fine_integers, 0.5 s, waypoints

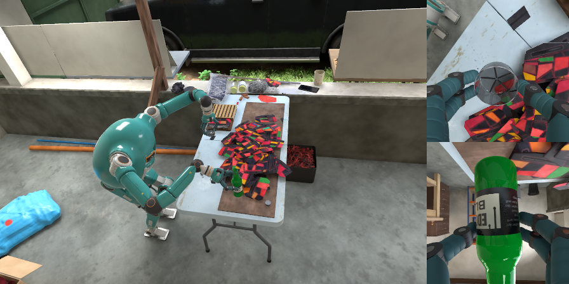R 751 -200 154, 91 -6 -42, 6 100 -2, 47, tips 0 -32 145, 12 33 146, -12 31 146. L 504 220 155, 1 0 -100, 77 64 1, 48, tips 0 32 145, 12 -33 146, -12 -34 146. Base. Camera 974 -1140 1312, -24 71 -66, 97 23 -11
75117,-19991,15410,403,20040,-600,4677,0,-3172,14471,1152,3333,14642,-1152,3099,14607,50403,22034,15520,13284,28378,56,4849,0,3242,14520,1151,-3275,14635,-1151,-3361,14650,0,0,0

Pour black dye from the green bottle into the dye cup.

74124,-13413,15705,-5401,18750,-27,3233,0,-33,13295,1152,550,13848,-1151,639,13911,50384,22015,15524,13286,28376,58,3373,0,2396,14360,1151,-2628,14532,-1151,-2753,14550,-13,-13,1
